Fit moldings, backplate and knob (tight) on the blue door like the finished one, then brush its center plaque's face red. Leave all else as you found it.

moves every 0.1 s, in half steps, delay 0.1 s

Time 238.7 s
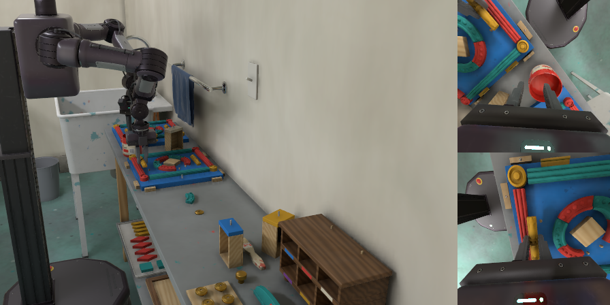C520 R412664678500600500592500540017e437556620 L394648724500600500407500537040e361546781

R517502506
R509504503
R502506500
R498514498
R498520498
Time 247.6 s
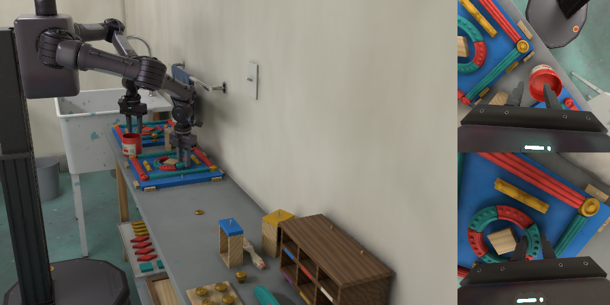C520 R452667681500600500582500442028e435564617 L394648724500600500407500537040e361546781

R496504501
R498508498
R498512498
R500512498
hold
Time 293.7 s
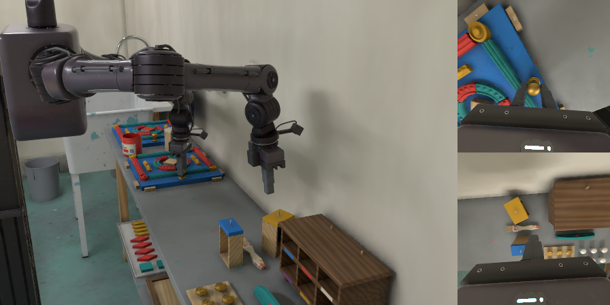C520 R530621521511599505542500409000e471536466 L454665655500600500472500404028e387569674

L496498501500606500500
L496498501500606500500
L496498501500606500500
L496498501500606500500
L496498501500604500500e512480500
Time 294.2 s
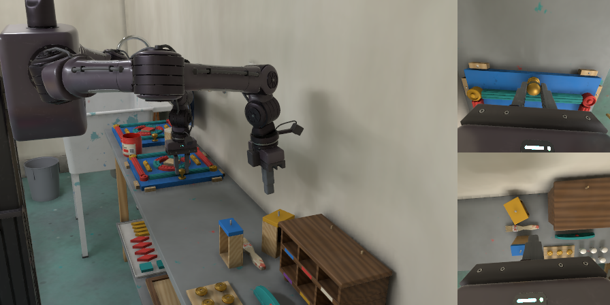C520 R530621521511599505542500409000e471536466 L454665654500600500402500481028e389564674

L496498501500604500500
L496498501500604500500
L498498500500604500500
L498498500500604500500
L498498500500604500500e514478498
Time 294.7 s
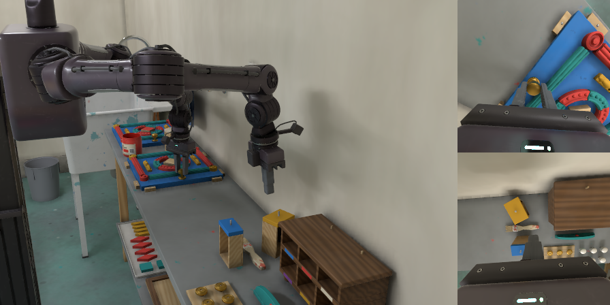C520 R530621521511599505542500409000e471536466 L454665654500600500424500565028e391560675

L498498500500604500500
L498498500500604500500
L498498500500604500500
L498498500500604500500
L498496500500604500500
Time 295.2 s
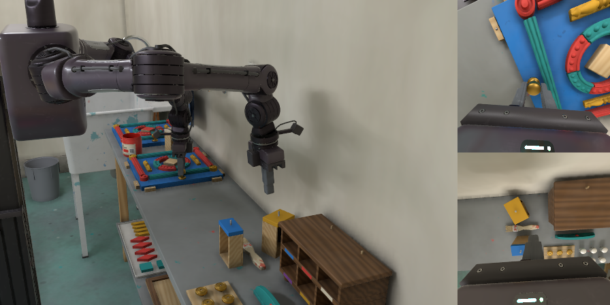C520 R530621521511599505542500409000e471536466 L454665655500600500522500598028e394554674

L498496498500604500500e521476493
L498496498500604500500
L498496498500604500500
L498496498500604500500
L498496498500604500500
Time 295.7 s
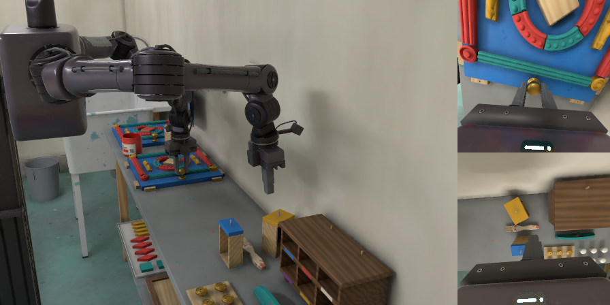C520 R530621521511599505542500409000e471536466 L454665655500600500593500536028e398548673

L498496498500600500510
L498496498500576500508
L498496498500548500500
L498496498500522500500
L498498500500506500500
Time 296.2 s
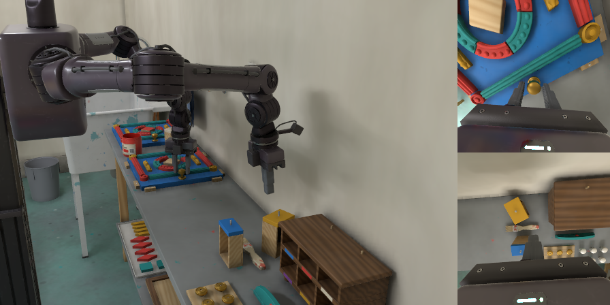C520 R530621521511599505542500409000e471536466 L454664654500600500597500476036e400544672

hold
hold
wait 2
L496500501500456500500
L496500501500412500500e496516503
L498500500500398500500
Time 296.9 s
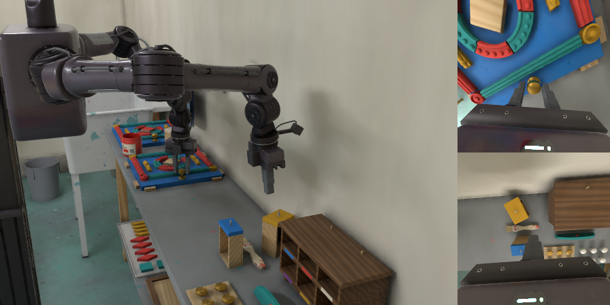C520 R530621521511599505542500409000e471536466 L454664654500600500599500489036e400545672

L498498500500396500500
L498498500500396500500
L498500498500396500500
L496500499500396500500
L496498501500396500500
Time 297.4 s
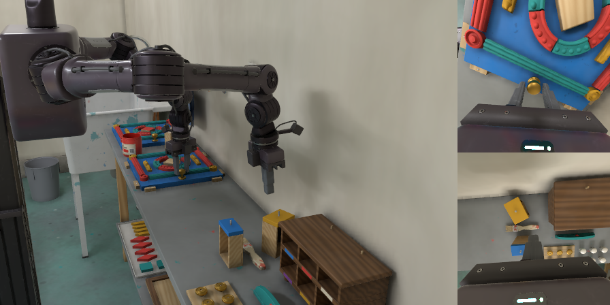C520 R530621521511599505542500409000e471536466 L454664654500600500564500577036e396551674

L498498500500396500500
L498498500500396500500
L498500500502396500500e496516499
L498500500502398500500
L498498500500398500500
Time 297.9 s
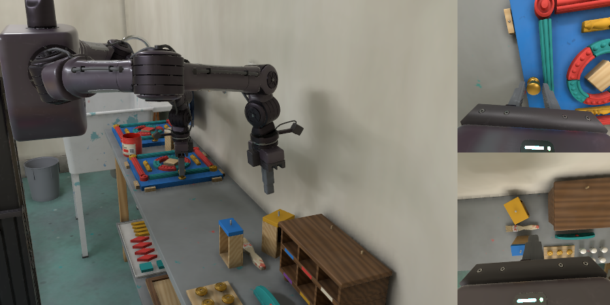C520 R530621521511599505542500409000e471536466 L454664655500600500462500592036e392558675

L498498498500396498500
L498500498500396500500
L498500498500396500500e501514496
L498498500500396500500
L498498500500396500500
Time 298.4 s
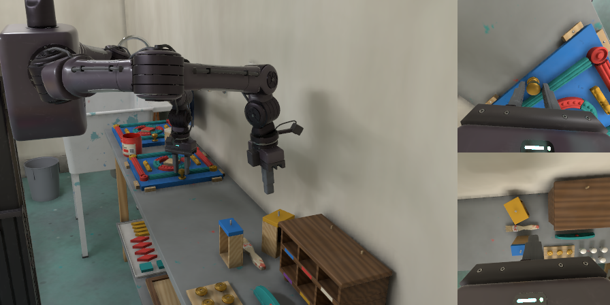C520 R530621521511599505542500409000e471536466 L454664655500600500402500519036e390562675

L498500500500396500500
L498498500500396500500
L498498498500396500500
L498500500500396500500e499512496
L498500498500398500500
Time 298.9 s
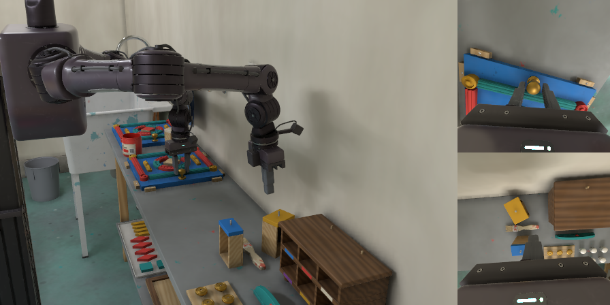C520 R530621521511599505542500409000e471536466 L454664655500600500424500435036e388567674

L498498498500396500500
L498498498500396500500
L498498500500396498500
L498500500500396498500
L498500500500396500500e501510496
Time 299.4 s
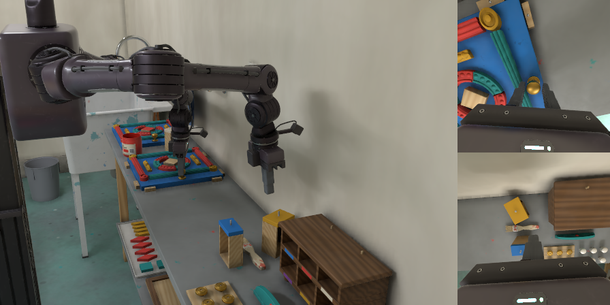C520 R530621521511599505542500409000e471536466 L454664655500600500512500401036e386571673

L498498500500398500500
L498498500500402500465
L498500498498424500500
L498500498500452500500
L496500501500478500500
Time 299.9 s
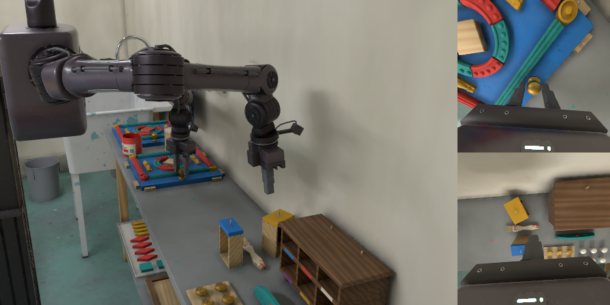C520 R530621521511599505542500409000e471536466 L454664655500600500587500451030e385574672

hold
hold
L498500500500500500500
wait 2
L498500500500544500500
L498500500500588500500
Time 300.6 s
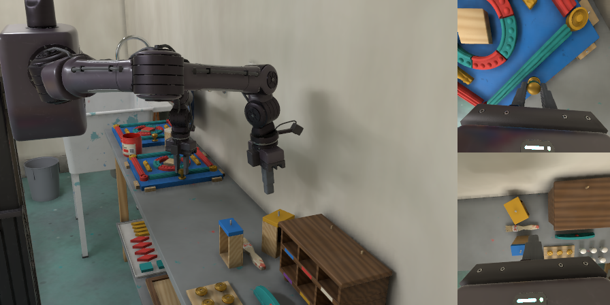C520 R530621521511599505542500409000e471536466 L454664655500600500590500456028e385575672

L498500500500602500500e512484502
L498500500500604500500
L498500500500604500500
L498500500500604500500
L498500500500604500500
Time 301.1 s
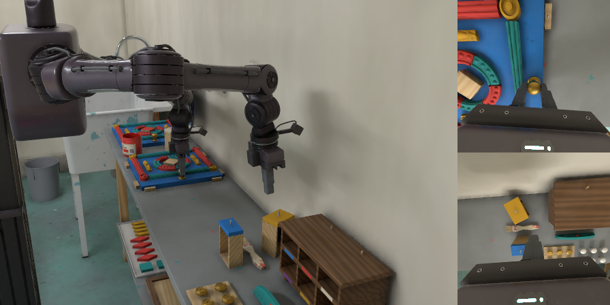C520 R530621521511599505542500409000e471536466 L454665655500600500520500402028e387571673

L498500498500604500500e512482502
L498500498500604500500
L498500498500604500500
L498500498500604500500
L498500498500604500500
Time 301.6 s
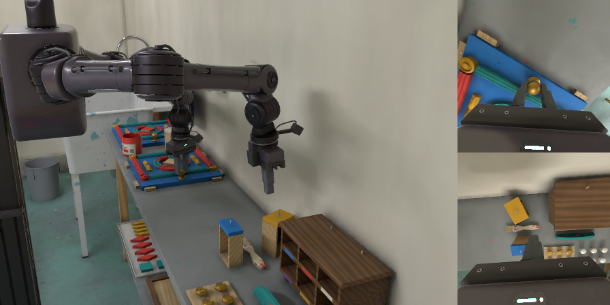C520 R530621521511599505542500409000e471536466 L454665655500600500422500437028e389566674

L498500498500604500500e512482500
L498500498500604500500
L498500498500604500500
L496500499500604500500
L496498499500604500500
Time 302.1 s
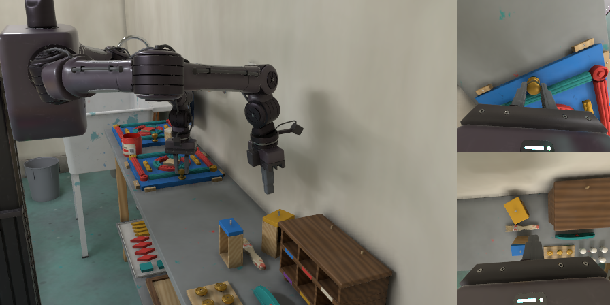C520 R530621521511599505542500409000e471536466 L454665655500600500405500530028e391561675

L496498499500604500500e514480498
L496498499500604500500
L496498499500604500500
L496498499500604500500
L496498499500604500500
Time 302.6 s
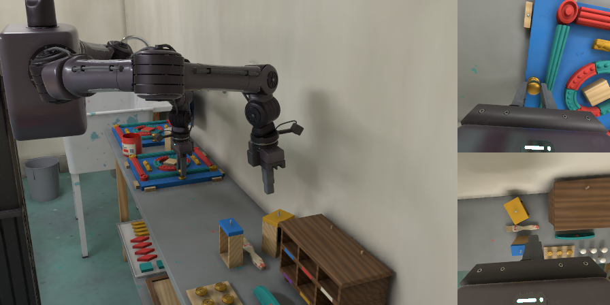C520 R530621521511599505542500409000e471536466 L454665655500600500473500596028e393557675

L496498499500604500500e518476495
L496498499500604500500
L496498499500604500500
L496498501500604500500
L496498501500604500500
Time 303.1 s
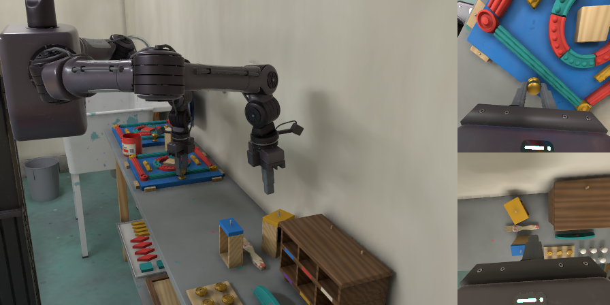C520 R530621521511599505542500409000e471536466 L454665655500600500565500576028e396551674

L496498501500604500500
L496498501500604500500
L496498501500600500510e523476489
L496498501500576500508
L498498500500548500500
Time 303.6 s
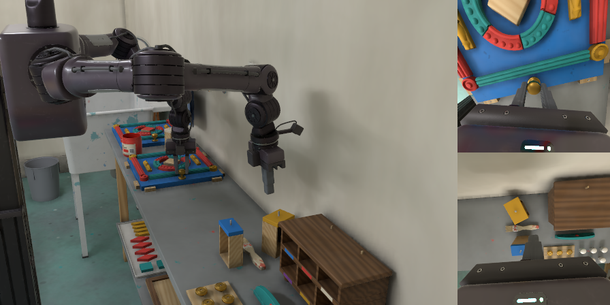C520 R530621521511599505542500409000e471536466 L454665655500600500600500491028e400545672

L498498500500522500500
hold
L498498500500500500500
hold
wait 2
L496500501500456500500
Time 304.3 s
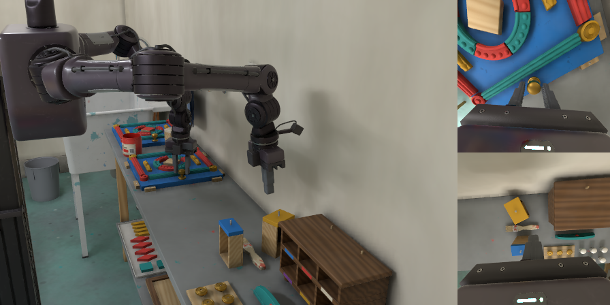C520 R530621521511599505542500409000e471536466 L454664655500600500597500476036e401544672

L496500501500412500500
L498500500500398500500
L498498500500398500500
L498498500500396500500
L498498498500396500500
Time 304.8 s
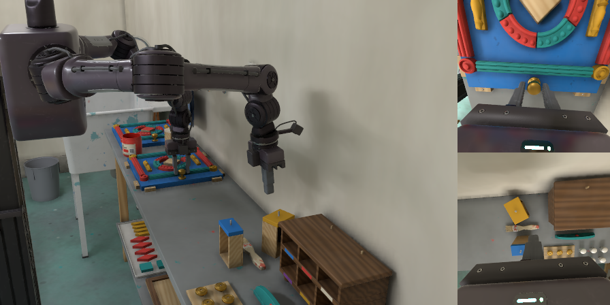C520 R530621521511599505542500409000e471536466 L454665655500600500589500546036e397549673

L498500500502396500500e492518501
L498500500500398500500
L498498500500398500500
L498498500500396500500
L498500500500396500500
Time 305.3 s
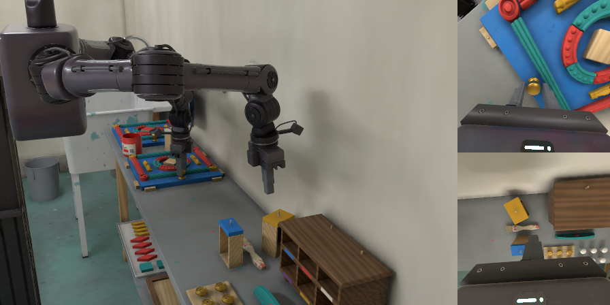C520 R530621521511599505542500409000e471536466 L454664655500600500501500600036e393556675

L498500498500396500500e498516498
L498498498500398500500
L498498498500398500500
L496500501500396500500
L498500500502396500500
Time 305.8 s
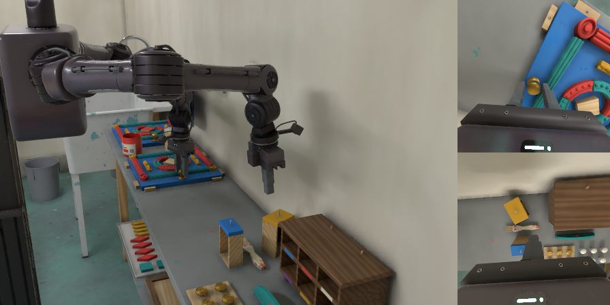C520 R530621521511599505542500409000e471536466 L454665654500600499423500564036e391560675

L498498500500396500500
L500498498500396500500e499514496
L498500500500398500500
L498500500500398500500
L498498500500396500500
